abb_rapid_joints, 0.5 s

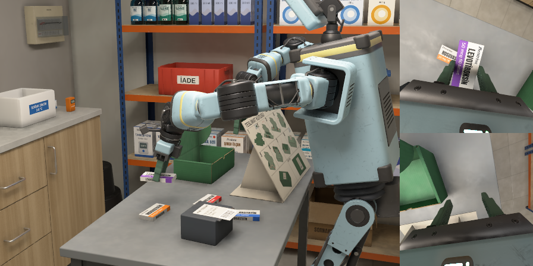R joints 118 40 -118 113 -94 66 -109, 446 -187 137, 14 1 -99, 3 -100 0, 68. L joints 111 71 -112 106 74 -64 53, 477 424 120, 28 6 -96, 22 -98 0, 51. Torso joints 494. Base. Camera -324 1773 641, 43 -87 -24, -90 -44 -1
T_ROB_R: MoveAbsJ [118.2,40.2,-118.2,113.3,-94.2,65.9,-108.9], vmax, fine, tool0;
T_ROB_R: g_MoveTo 68.4;
T_ROB_L: MoveAbsJ [110.6,71.0,-112.4,106.3,74.3,-63.7,52.7], vmax, fine, tool0;
T_ROB_L: g_MoveTo 51.1;
Set_torso [494.1];
Set_base [0.0,0.0,0.0];

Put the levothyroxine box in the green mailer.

T_ROB_R: MoveAbsJ [118.1,40.2,-118.2,113.3,-94.3,65.8,-108.9], vmax, fine, tool0;
T_ROB_L: MoveAbsJ [109.2,55.8,-111.3,111.7,71.3,-66.2,67.4], vmax, fine, tool0;
T_ROB_L: g_MoveTo 49.7;
